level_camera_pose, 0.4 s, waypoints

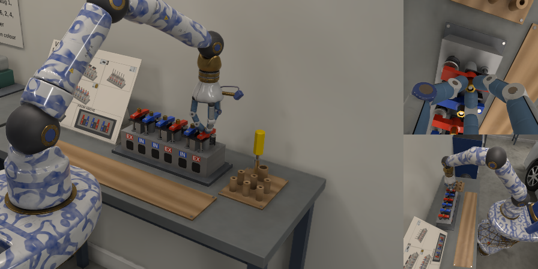R 36 592 1310, 0 100 0, -71 0 -70, 8, tips 0 -13 147, 10 5 147, -10 6 147. Base. Camera 737, 2 43 90, 100 -4 0
R509648577500600500429500430008t500500500i500500500m500500500 B500500500

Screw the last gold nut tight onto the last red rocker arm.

R509648578501600500471500404014t500497500i502501500m497502500
